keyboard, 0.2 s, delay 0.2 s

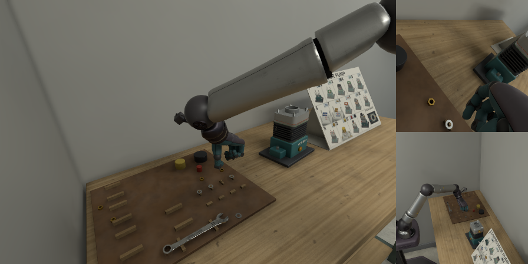R 56 337 511, 1 100 0, 62 0 78, 13, tips 17 27 106, 17 67 108, 6 43 75, -10 40 67, -22 39 59. Base. Camera 417, -3 40 92, 100 9 0

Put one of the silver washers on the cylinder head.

> d5 f8 w4 i1 j2
